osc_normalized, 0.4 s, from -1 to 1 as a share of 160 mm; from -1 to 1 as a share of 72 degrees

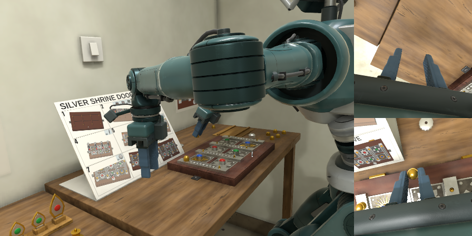R 446 19 91, 50 0 -86, 0 -100 0, 19. L 330 410 113, 0 0 -100, 34 -94 0, 40. Base. Camera -88 834 359, 60 -77 -21, -80 -60 -5

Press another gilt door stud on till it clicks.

[-0.278, 0.202, -0.111, 0.001, -0.002, 0.000, 1.00, 0.000, 0.000, 0.000, 0.000, 0.000, 0.000, 0.27, 0.000, 0.000, 0.000]
